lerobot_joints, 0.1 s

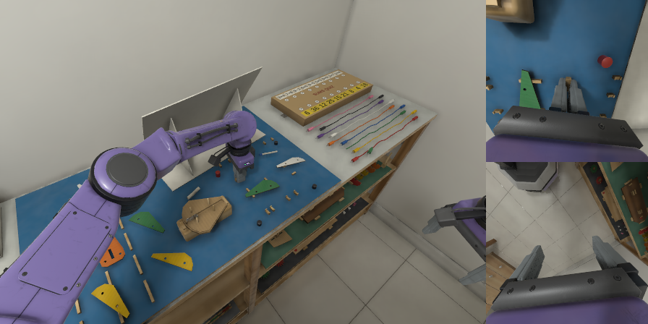R joints 147 103 44 128 39 132 -122, 360 -401 146, -1 0 -100, 97 22 -1, 94. L joints 94 -1 56 40 -36 -85 2, 637 48 24, 0 0 -100, 85 53 0, 9. Torso joints 725. Base. Camera 130 5 622, 69 4 -72, 6 -100 0
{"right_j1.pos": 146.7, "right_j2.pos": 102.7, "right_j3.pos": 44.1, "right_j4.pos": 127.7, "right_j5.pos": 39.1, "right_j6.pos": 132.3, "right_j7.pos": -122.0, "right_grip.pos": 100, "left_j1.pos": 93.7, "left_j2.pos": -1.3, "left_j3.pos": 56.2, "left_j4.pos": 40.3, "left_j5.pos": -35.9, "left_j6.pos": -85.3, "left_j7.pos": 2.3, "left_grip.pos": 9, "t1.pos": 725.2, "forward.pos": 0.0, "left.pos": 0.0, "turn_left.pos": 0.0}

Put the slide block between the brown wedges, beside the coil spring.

{"right_j1.pos": 146.6, "right_j2.pos": 102.8, "right_j3.pos": 44.3, "right_j4.pos": 127.9, "right_j5.pos": 38.9, "right_j6.pos": 132.5, "right_j7.pos": -122.1, "right_grip.pos": 100, "left_j1.pos": 100.3, "left_j2.pos": 3.7, "left_j3.pos": 55.7, "left_j4.pos": 51.5, "left_j5.pos": -35.2, "left_j6.pos": -84.9, "left_j7.pos": 6.6, "left_grip.pos": 0, "t1.pos": 725.3, "forward.pos": 0.0, "left.pos": 0.0, "turn_left.pos": 0.0}
